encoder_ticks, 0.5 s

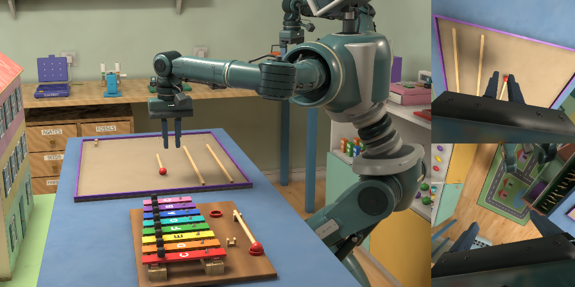R joints 138 59 -110 121 -59 97 -121, 340 -241 229, 0 0 -100, 0 100 0, 110. L joints 67 106 -63 107 -82 93 136, 289 539 112, 1 -1 -100, 71 70 0, 20. Torso joints 250. Base. Camera -626 1671 505, 55 -80 -26, -83 -56 -2
3619,2723,792,3420,1378,3152,670,110,2815,3259,1331,3261,1118,3104,3599,20,250,0,0,2048

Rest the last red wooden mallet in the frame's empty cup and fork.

3619,2723,792,3421,1379,3153,670,110,2798,3075,1383,3217,1047,3150,3721,20,249,0,0,2048
